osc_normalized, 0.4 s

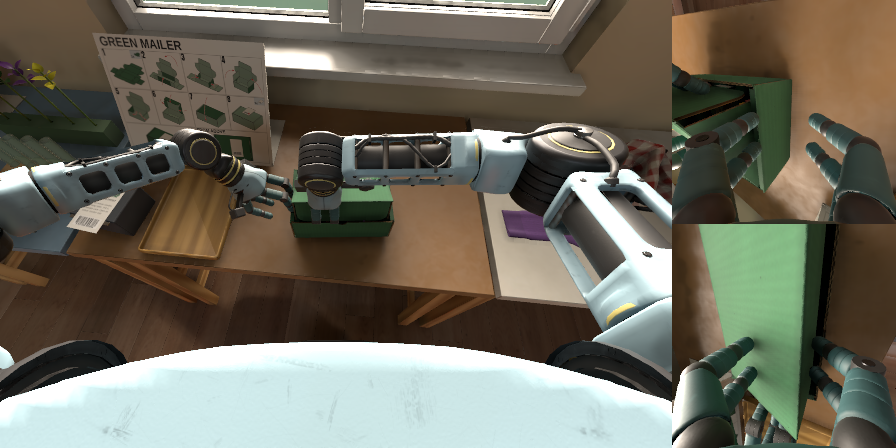R 450 24 896, 32 0 -95, -95 -1 -32, 58, tips 19 -39 131, 19 36 131, -19 36 131, -19 -39 131. L 463 137 856, 1 -51 -86, -1 86 -51, 51, tips 18 33 131, 19 -34 131, -19 -34 131, -19 33 131. Base. Head 0 62. Camera 115 2 1412, 47 0 -88, 0 -100 0

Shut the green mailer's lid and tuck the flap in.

[-0.096, 0.002, -0.060, -0.001, 0.315, 0.002, 0.04, 0.000, 0.017, 0.001, 0.000, -0.019, 0.001, 0.000, -0.020, 0.001, 0.000, 0.020, -0.005, 0.000, 0.000, 0.000, 0.000, 0.000, 0.000, 0.36, 0.000, 0.000, 0.000, 0.000, 0.000, 0.000, 0.000, 0.000, 0.000, 0.000, 0.000, 0.000, 0.000, 0.000, 0.000, 0.000, 0.000]
